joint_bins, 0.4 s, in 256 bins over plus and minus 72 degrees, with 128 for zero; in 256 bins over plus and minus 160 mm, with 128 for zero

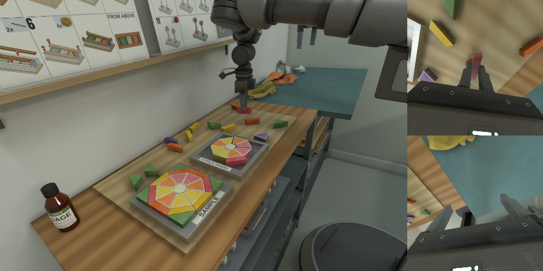R joints 127 27 -121 96 -75 31 154, 546 -252 274, 0 0 -100, 0 -100 0, 110. L joints 101 21 -114 92 -70 10 9, 559 184 89, 0 0 -100, 49 -87 0, 17. Torso joints 730. Base. Camera -9 827 420, 71 -52 -47, -63 -77 -10

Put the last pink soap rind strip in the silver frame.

128 128 128 128 128 128 128 255 132 154 125 147 128 122 146 32 127 128 128 128
